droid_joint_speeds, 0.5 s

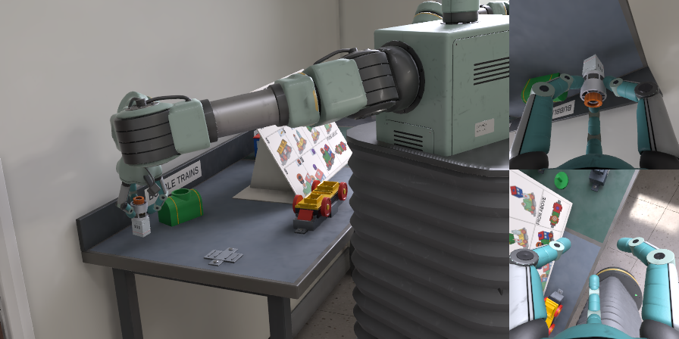R joints 101 64 -92 134 -143 106 17, 459 -299 200, 45 -9 -89, -84 -37 -40, 74, tips 0 -45 147, 39 22 147, -39 22 146. L joints 68 76 -74 104 -127 77 121, 502 459 85, 37 -4 -93, -36 91 -18, 30, tips 0 23 145, 21 -13 145, -20 -11 145. Torso joints 339. Base. Camera -796 970 566, 81 -51 -29, -55 -83 -7

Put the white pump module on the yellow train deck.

[0.00, 0.00, 0.00, 0.00, 0.00, 0.00, 0.00, 0.48, 0.000, 0.000, 0.000, 0.000, 0.000, 0.000, 0.000, 0.000, 0.000, 0.38, -0.22, -0.23, 0.88, -0.74, 0.82, -0.13, 0.89, 0.000, 0.000, 0.000, 0.002, 0.003, -0.001, 0.000, 0.000, 0.000, 0.000, 0.000, 0.000, 0.000]
